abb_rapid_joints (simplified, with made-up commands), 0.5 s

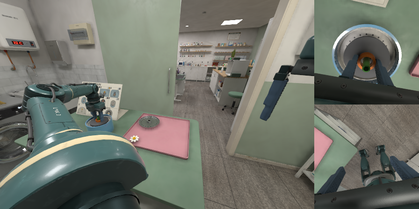R joints 143 6 -101 78 -38 97 -110, 351 33 377, 0 0 -100, 0 -100 0, 110. L joints 51 111 -77 54 114 -80 -22, 119 786 95, -1 0 -100, 59 -81 -1, 41. Torso joints 371. Base. Head 54 24. Camera 83 75 473, 53 74 -41, 81 -59 0
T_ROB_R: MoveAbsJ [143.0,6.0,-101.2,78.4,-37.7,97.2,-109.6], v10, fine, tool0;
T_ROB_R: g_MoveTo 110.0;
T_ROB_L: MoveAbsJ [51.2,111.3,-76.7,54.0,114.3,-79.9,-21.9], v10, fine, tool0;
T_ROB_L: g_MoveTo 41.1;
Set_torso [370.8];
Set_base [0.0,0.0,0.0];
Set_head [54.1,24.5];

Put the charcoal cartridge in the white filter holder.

T_ROB_R: MoveAbsJ [143.0,6.0,-101.2,78.3,-37.7,97.2,-109.6], v10, fine, tool0;
T_ROB_L: MoveAbsJ [52.0,110.7,-79.2,54.0,115.0,-78.2,-22.1], v30, fine, tool0;
T_ROB_L: g_MoveTo 35.1;
Set_base [-0.1,-0.1,0.0];
